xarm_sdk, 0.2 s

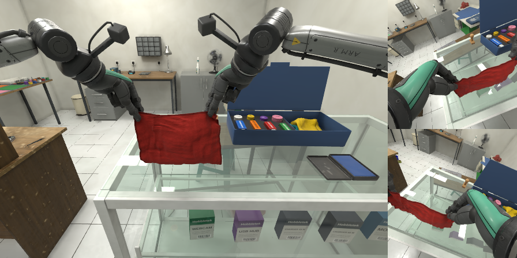R 560 -46 196, 0 34 -94, 100 -1 0, 0, tips 14 40 125, 24 46 124, 5 46 125, -10 43 56, -22 42 51. L 556 147 185, 0 -35 -94, -100 1 -1, 0, tips 15 -40 125, 24 -50 125, 6 -48 125, -10 -43 56, -22 -41 51. Base. Head 0 23. Camera 130 0 366, 89 0 -46, 0 -100 0
right.set_servo_cartesian([559.8, -45.7, 196.1, -179.8, -20.0, 89.1])
right.set_gripper_position(0)
right.move_thumb(14.2, 39.8, 125.1)
right.move_index(24.2, 46.5, 124.4)
right.move_middle(4.9, 46.3, 125.5)
right.move_ring(-10.5, 43.3, 55.7)
right.move_little(-21.8, 41.7, 51.2)
left.set_servo_cartesian([555.7, 147.0, 184.8, -179.5, -20.2, -90.8])
left.set_gripper_position(0)
left.move_thumb(15.0, -40.5, 125.1)
left.move_index(23.9, -49.6, 125.5)
left.move_middle(6.0, -48.3, 125.4)
left.move_ring(-10.5, -43.3, 55.7)
left.move_little(-21.9, -41.4, 50.9)
base.move(0.0, 0.0, 0.0)
head.move(-0.1, 23.0)

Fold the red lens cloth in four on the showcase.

right.set_servo_cartesian([556.1, -45.7, 192.2, -179.8, -20.0, 89.1])
right.move_thumb(16.6, 55.9, 119.6)
right.move_index(21.7, 40.9, 121.9)
right.move_middle(5.0, 39.7, 121.8)
right.move_ring(-10.7, 43.7, 55.3)
right.move_little(-21.3, 41.7, 51.9)
left.set_servo_cartesian([552.0, 147.0, 181.9, -179.5, -20.2, -90.8])
left.move_thumb(16.1, -56.3, 119.8)
left.move_index(21.5, -40.8, 122.5)
left.move_middle(5.7, -42.4, 122.1)
left.move_ring(-10.7, -43.6, 55.4)
left.move_little(-21.4, -41.4, 50.9)
base.move(0.1, -0.1, 0.0)
